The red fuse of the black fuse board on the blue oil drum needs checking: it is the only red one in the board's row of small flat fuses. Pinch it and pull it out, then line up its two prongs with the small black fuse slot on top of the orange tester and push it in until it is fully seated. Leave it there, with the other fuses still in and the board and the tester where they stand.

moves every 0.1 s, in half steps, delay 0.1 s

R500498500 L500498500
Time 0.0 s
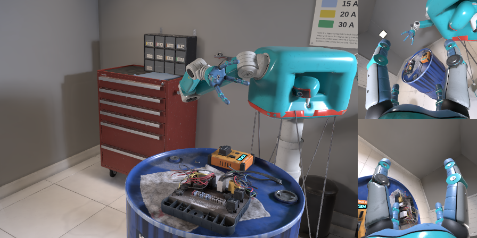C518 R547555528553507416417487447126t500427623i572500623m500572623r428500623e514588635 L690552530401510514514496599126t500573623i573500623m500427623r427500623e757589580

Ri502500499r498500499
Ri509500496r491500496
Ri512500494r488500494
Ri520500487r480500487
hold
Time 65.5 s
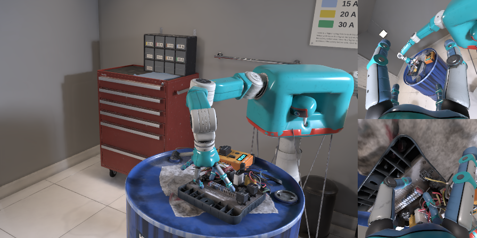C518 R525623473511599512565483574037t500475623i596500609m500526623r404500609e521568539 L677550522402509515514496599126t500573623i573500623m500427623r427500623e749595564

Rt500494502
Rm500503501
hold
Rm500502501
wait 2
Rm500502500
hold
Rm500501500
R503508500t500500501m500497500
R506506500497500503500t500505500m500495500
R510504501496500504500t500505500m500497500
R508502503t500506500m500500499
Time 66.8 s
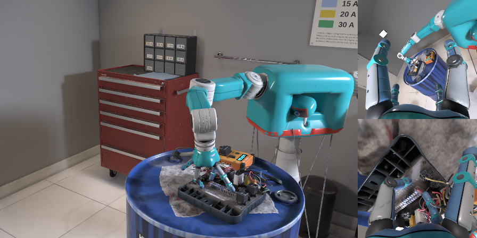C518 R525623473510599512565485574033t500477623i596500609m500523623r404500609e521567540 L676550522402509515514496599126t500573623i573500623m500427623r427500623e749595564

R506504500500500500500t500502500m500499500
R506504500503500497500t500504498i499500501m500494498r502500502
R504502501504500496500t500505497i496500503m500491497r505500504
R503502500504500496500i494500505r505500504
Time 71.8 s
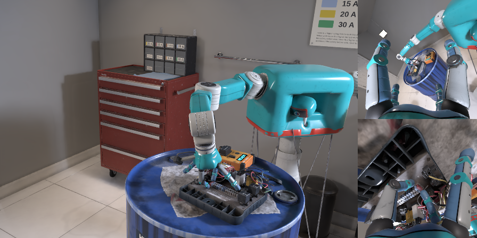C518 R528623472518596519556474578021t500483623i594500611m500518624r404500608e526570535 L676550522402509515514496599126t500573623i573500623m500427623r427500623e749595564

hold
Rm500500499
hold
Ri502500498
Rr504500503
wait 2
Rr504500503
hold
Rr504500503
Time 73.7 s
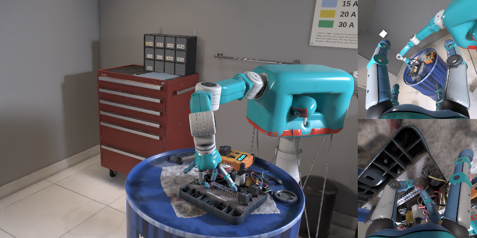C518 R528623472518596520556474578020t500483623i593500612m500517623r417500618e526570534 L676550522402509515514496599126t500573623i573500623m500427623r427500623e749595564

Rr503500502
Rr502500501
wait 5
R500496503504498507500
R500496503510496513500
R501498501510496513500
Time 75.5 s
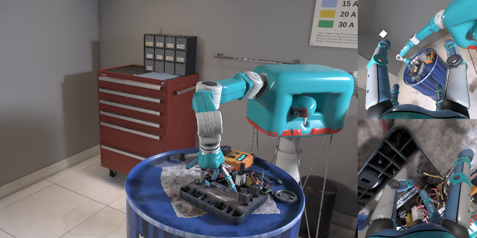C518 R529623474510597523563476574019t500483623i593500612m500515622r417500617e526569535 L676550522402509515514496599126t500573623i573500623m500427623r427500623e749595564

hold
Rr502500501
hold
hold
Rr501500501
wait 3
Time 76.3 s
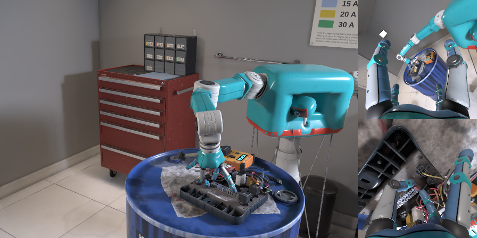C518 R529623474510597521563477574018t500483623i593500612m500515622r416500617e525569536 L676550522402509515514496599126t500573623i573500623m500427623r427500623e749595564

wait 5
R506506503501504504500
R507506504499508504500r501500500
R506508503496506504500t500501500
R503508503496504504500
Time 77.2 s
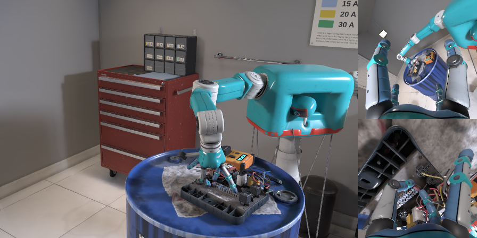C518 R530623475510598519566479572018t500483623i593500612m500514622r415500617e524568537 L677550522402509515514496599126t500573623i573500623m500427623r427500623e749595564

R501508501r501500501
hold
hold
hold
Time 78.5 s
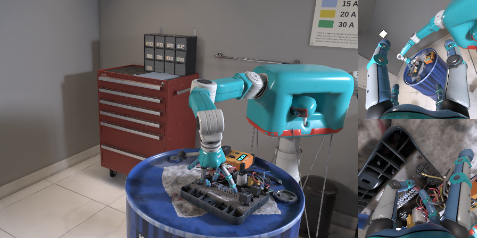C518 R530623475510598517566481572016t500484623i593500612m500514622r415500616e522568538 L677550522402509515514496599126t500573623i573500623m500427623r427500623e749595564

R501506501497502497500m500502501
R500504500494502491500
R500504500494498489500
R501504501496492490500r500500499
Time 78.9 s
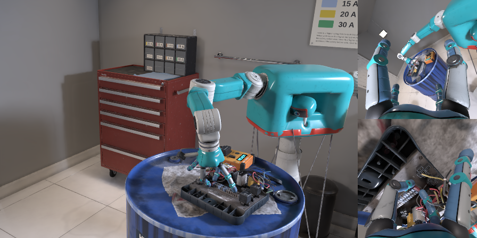C518 R530624475514598515566480573017t500484623i593500612m500514622r416500617e521568539 L676550522402509515514496599126t500573623i573500623m500427623r427500623e749595564

R503502500r499500500
Rt500499500
hold
Rr501500500
Rm500501500
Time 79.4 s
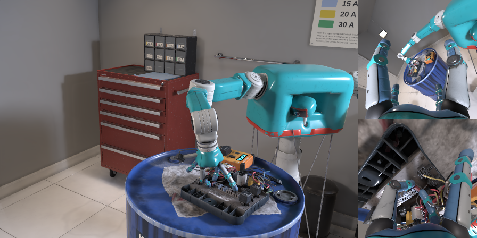C518 R530624475517597514562478575017t500484623i593500611m500514622r415500617e521568540 L676550522402509515514496599126t500573623i573500623m500427623r427500623e749595564

hold
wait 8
R503502500501498499500t500504500i503500497m500503501r488500492
R503504500503498497500
R501504501504500496500t500504500
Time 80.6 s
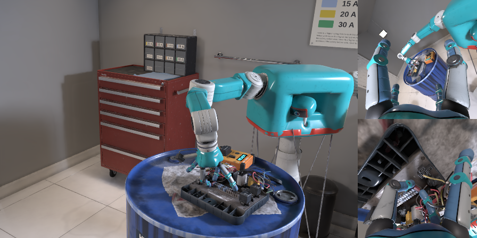C518 R530624474517597514562478575017t500484623i593500611m500514622r415500616e521568539 L676550522402509515514496599126t500573623i573500623m500427623r427500623e749595564

R501502501503500494500t500504501m500503502
Rt500504501
Rt500501499m500499500
Rt500505497i502500498m500492497r501500501
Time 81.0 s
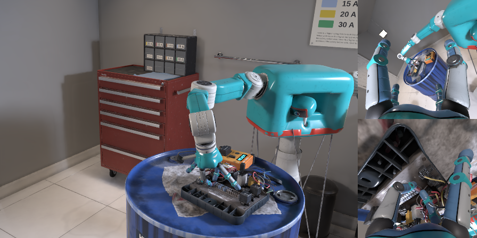C518 R530624474520596517561474575012t500490624i593500612m500516622r404500609e522569538 L676550522402509515514496599126t500573623i573500623m500427623r427500623e749595564

Rt500508495i499500501m500488495r505500504
Ri496500503r507500505
Ri495500503
Ri496500503r505500504
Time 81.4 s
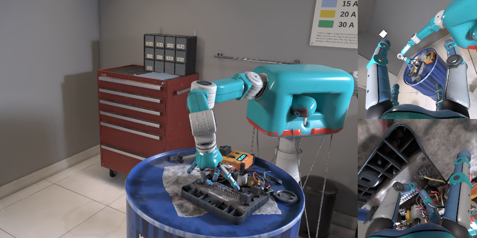C518 R530624475521596517561474575011t500491622i589500614m500515622r410500613e522569538 L676550522402509515514496599126t500573623i573500623m500427623r427500623e749595564

Ri494500504r506500504
hold
Rr506500504
Ri497500501r506500503
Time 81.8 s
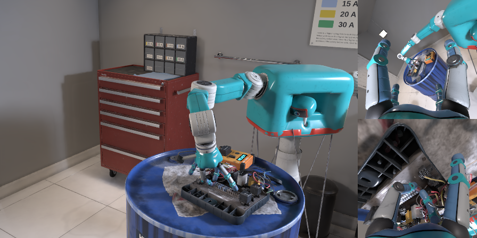C518 R530624475521596517561474575011t500491622i584500618m500515622r415500617e522569538 L676550522402509515514496599126t500573623i573500623m500427623r427500623e749595564

hold
Ri497500501r504500502
Ri495500502r504500502
R501504501500500500500t500512493i497500501m500482490r501500501
R501504501503500497500t500518488m500474483
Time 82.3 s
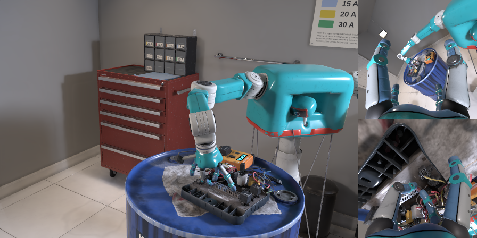C518 R530624475521596517561474575010t500491622i578500620m500515622r423500621e522569538 L676550522402509515514496599126t500573623i573500623m500427623r427500623e749595564

Rt500519487i499500501m500472481r501500500
Rr501500500
R501504501r501500500
Ri498500501r502500501
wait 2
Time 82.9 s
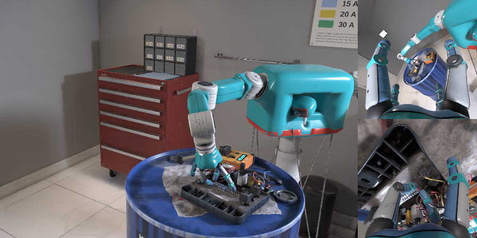C518 R530624474522596518560472575010t500491622i576500622m500515622r423500621e523570537 L676550522402509515514496599126t500573623i573500623m500427623r427500623e749595564

hold
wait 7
R503502500503500503500
R503502500506500506500t500525481m500464471
R503500500507500507500t500526479m500463468
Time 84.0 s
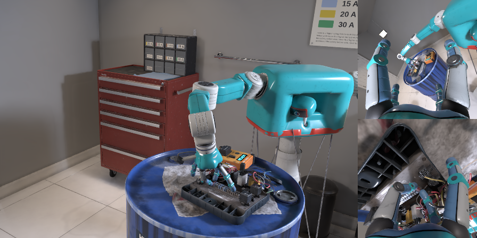C518 R530624474521596520561472574010t500491622i576500622m500515623r423500621e524570537 L676550522402509515514496599126t500573623i573500623m500427623r427500623e749595564

R503500500507500507500m500462467
R503500500507500507500
R503500500507500507500
R501500501508500509500
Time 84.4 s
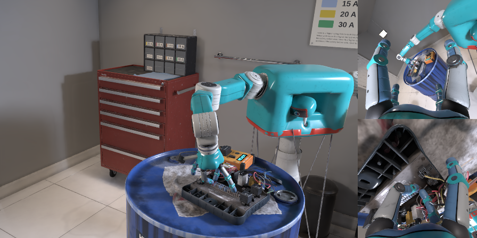C518 R530623474518596523562471573005t500496620i576500622m500514624r422500620e526570535 L676550522402509515514496599126t500573623i573500623m500427623r427500623e749595564

R501500501510500510500m500462465
hold
hold
hold
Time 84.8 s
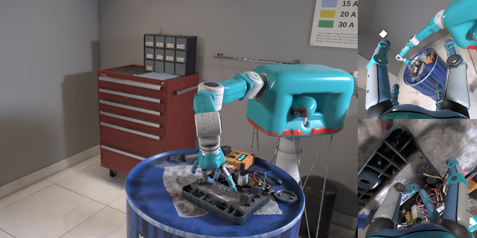C518 R530622474515595526563471572005t500495620i576500622m500514624r421500620e528570533 L677550522402509515514496599126t500573623i573500623m500427623r427500623e749595564

hold
hold
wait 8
R501504501504500507500t500521484m500464468
R501502501504500510500t500518487m500468474
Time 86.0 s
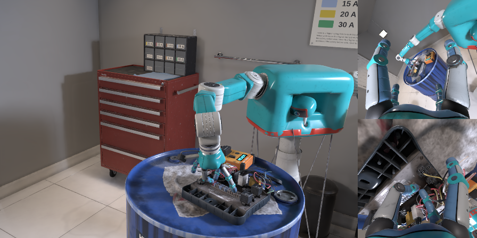C518 R530622474514595526563471572005t500495620i576500622m500514624r421500620e529570533 L677550522402509515514496599126t500573623i573500623m500427623r427500623e749595564

R503502503504500510500t500515490m500471478
Rt500514491m500473481
Rt500513492m500475483
R500506503504500504500t500512492m500477484
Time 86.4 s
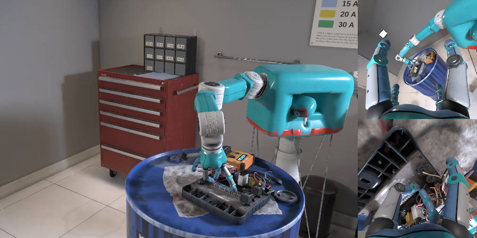C518 R530622474511596527564473572005t500495621i576500622m500514623r421500620e529569532 L676550522402509515514496599126t500573623i573500623m500427623r427500623e749595564

Rt500512492m500478485
Rm500479486
R500506503t500512493m500479487
Rm500480487
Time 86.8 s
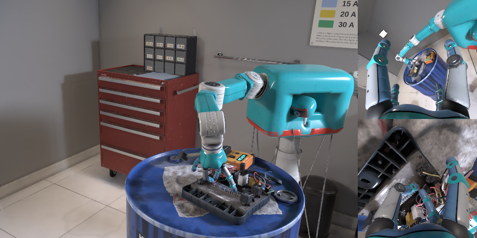C518 R530622474511596527564473572006t500494621i576500622m500513623r421500620e529569532 L677550522402509515514496599126t500573623i573500623m500427623r427500623e749595564

Rt500511493
hold
hold
hold
hold
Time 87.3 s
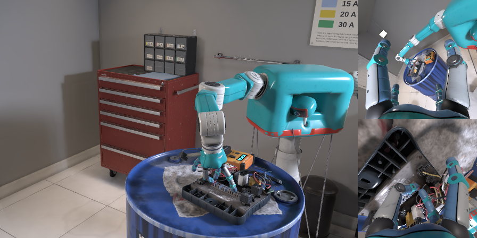C518 R530622474511596527564473572006t500494622i576500622m500513623r421500620e529569532 L677550522402509515514496599126t500573623i573500623m500427623r427500623e749595564

R500502503
R500496503
R499492501m500481488
R499488501
R497484500
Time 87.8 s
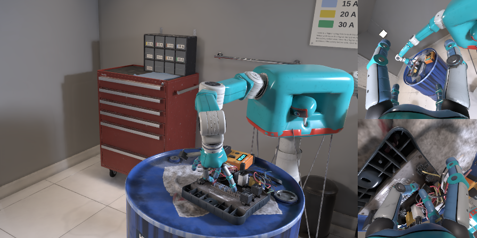C518 R530621474510596528564472572006t500494622i576500622m500513623r422500621e530568532 L676550522402509515514496599126t500573623i573500623m500427623r427500623e749595564

R497480500
R497478497
R494478497
R497484500
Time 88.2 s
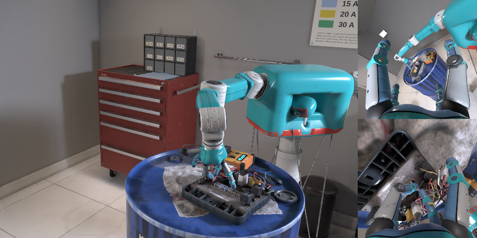C518 R530617473509595529564473571006t500494622i576500622m500513623r424500622e531567531 L676550522402509515514496599126t500573623i573500623m500427623r427500623e749595564

R499492501
hold
hold
hold
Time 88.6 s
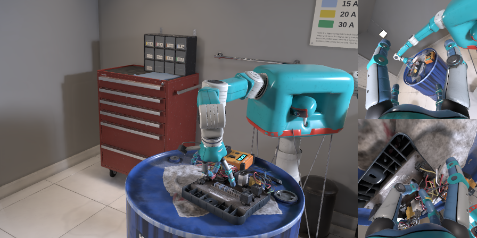C518 R529616473509595528564473572006t500494622i576500622m500513623r424500622e532566530 L676550522402509515514496599126t500573623i573500623m500427623r427500623e749595564

hold
hold
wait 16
R499494493496502499500
R499490482492502497500
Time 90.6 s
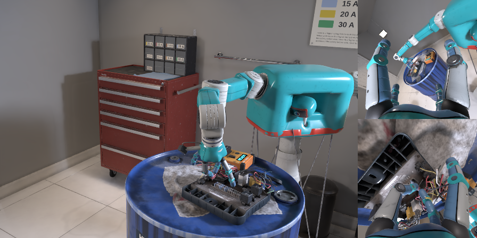C518 R529616473509595529564473572006t500494622i576500622m500513623r424500622e532566530 L676550522402509515514496599126t500573623i573500623m500427623r427500623e749595564

R504484476490502499500
R513476476489502500500
R517462480486498500500
R520450486486492500500
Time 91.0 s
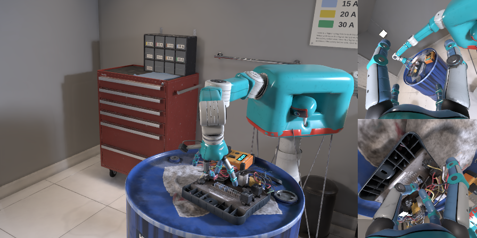C518 R530613468511597522565477572006t500494622i576500622m500513623r424500622e534565529 L677550522402509515514496599126t500573623i573500623m500427623r427500623e749595564

R520440500489482500500
R520438514490472501500
R515440524493466501500
R515448530494464500500
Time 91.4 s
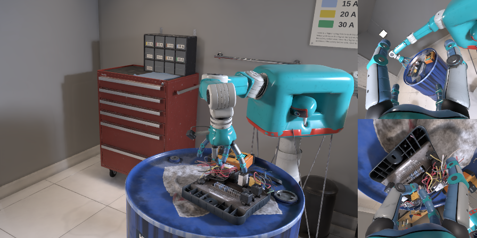C518 R535601467508599514555484582006t500494622i575500622m500513623r425500622e530559532 L677550522402509515514496599126t500573623i573500623m500427623r427500623e749595564

R517464534496464499500
R515482541497466500500
R512490547499466499500
R512492550499464499500
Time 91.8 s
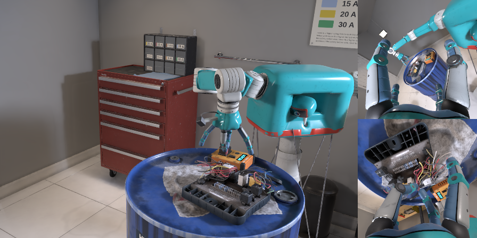C518 R538594474504599512531488594006t500494622i575500622m500513623r425500622e524556538 L677550522402509515514496599126t500573623i573500623m500427623r427500623e749595564

R514492548499464499500
R515490547500466500500
R514490545500466500500
R512492547499464499500
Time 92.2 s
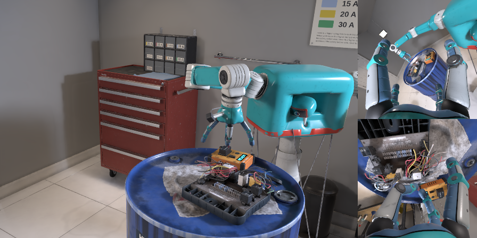C518 R541593485500599512505488599006t500494622i575500622m500513623r424500622e517554546 L676550522402509515514496599126t500573623i573500623m500427623r427500623e749595564

R512492547499464499500
R514490548499466499500
R515490547499466499500
R514492545499466499500
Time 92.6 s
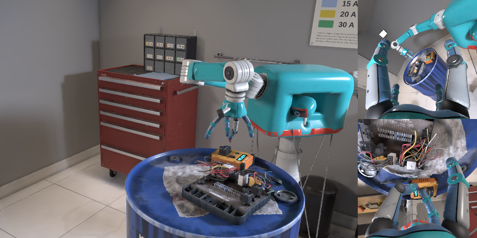C518 R544591495497599510478490597006t500494622i575500622m500513623r425500622e513551553 L676550522402509515514496599126t500573623i573500623m500427623r427500623e749595564

R512492547499464499500
R512492547499464499500
R514496545499466499500
R515502544499466499500
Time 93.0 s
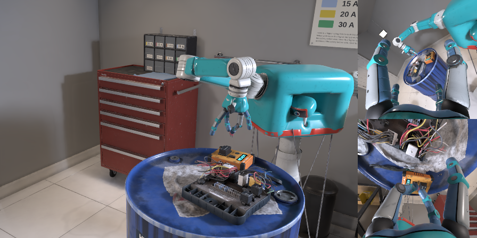C518 R547590505495600508453491588006t500494622i575500622m500513623r425500622e510548561 L676550522402509515514496599126t500573623i573500623m500427623r427500623e749595564

R517516543500466500500
R517530540499464499500
R517538537500464497500
R517540537500466497500
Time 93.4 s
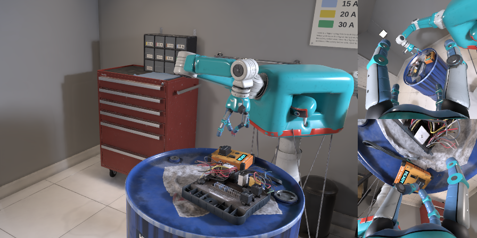C518 R550594513494600505431492572006t500494622i575500622m500513623r425500622e508546567 L676550522402509515514496599126t500573623i573500623m500427623r427500623e749595564

R514534531499472499500
R511524523499480499500
R506512511500488500500
R501502504
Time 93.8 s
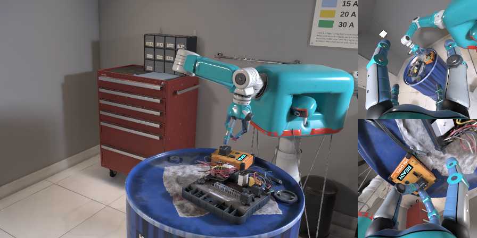C518 R553601519493600503418493557006t500494622i575500622m500513623r425500622e507545571 L676550522402509515514496599126t500573623i573500623m500427623r427500623e749595564

hold
hold
R497520503499500501500
R496542501497500503500
